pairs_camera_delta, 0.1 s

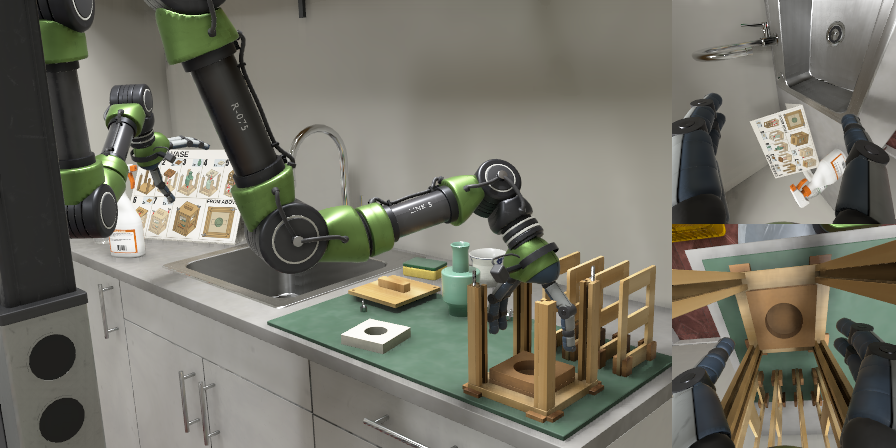R 309 170 1172, 7 97 22, -67 -12 73, 112, tips 0 -65 145, 12 64 147, -12 64 146. L -360 -128 1785, 53 35 77, -50 87 -5, 126, tips 0 75 145, 12 -74 147, -12 -74 147. Base. Camera 559, -5 -97 -23

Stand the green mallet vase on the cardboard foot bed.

R: position x=-4 y=-69 z=-15 rotation rx=+0.0 ry=+0.0 rz=+0.3 grip=-1 thumb thumb_x=+0 thumb_y=+1 thumb_z=+0 index index_x=+0 index_y=-1 index_z=+0 middle middle_x=+0 middle_y=-1 middle_z=+0 | L: position x=+0 y=+0 z=+0 index index_x=+0 index_y=+0 index_z=+0 middle middle_x=+0 middle_y=+0 middle_z=+0 | base forward=+0 left=+0 turn_left=+0.0
